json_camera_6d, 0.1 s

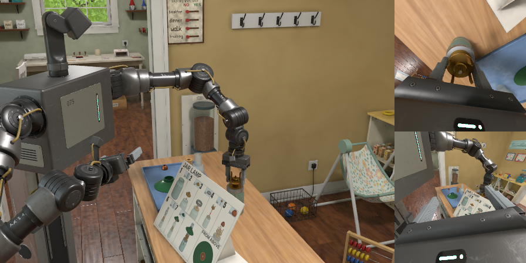R -230 73 1187, 24 -27 93, 93 -23 -30, 110. L 163 211 1697, 0 94 33, -87 -16 47, 57. Camera 1712, -1 -94 -34
{"right": {"position": [-0.230, 0.073, 1.187], "rotation": [-0.292, -0.937, -0.192, 0.927, -0.228, -0.299], "gripper": 0.110}, "left": {"position": [0.163, 0.211, 1.697], "rotation": [-0.492, 0.291, -0.820, -0.870, -0.160, 0.465], "gripper": 0.057}}

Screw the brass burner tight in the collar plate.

{"right": {"position": [-0.230, 0.073, 1.187], "rotation": [-0.292, -0.937, -0.192, 0.927, -0.227, -0.299], "gripper": 0.110}, "left": {"position": [0.163, 0.211, 1.698], "rotation": [-0.491, 0.292, -0.820, -0.871, -0.166, 0.462], "gripper": 0.074}}
